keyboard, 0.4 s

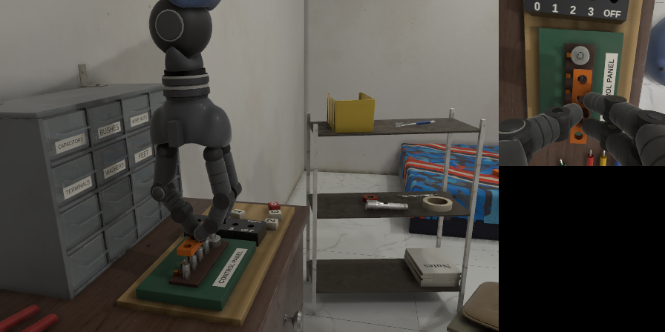R -82 240 542, 1 100 1, 96 0 -29, 0, tips 0 -11 176, 15 11 178, -15 11 178. Base. Camera 343, -1 28 96, 100 4 0

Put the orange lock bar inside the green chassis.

> f5 s3 q1
